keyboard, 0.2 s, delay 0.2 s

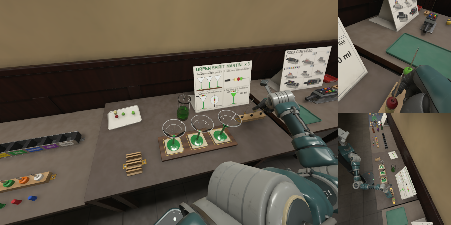R 533 500 522, -16 91 39, 93 0 38, 18, tips 16 24 125, 15 69 125, 7 44 69, -10 41 63, -22 40 57. Base. Head -38 46. Camera 1419, 0 72 70, 100 0 0

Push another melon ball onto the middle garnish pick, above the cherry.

> r6 s1 x1 middle 0 0 1 little 1 0 1
